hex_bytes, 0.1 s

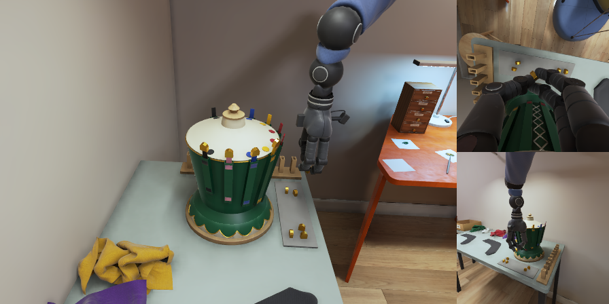R 233 465 703, 0 100 -1, 7 -1 -100, 0, tips 0 -7 174, 15 12 178, -15 1 174. Base. Camera 619, 1 52 85, 100 -3 0

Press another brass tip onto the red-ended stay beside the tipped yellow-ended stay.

7998316AF812803735FFE800800800800800800800800800800800800
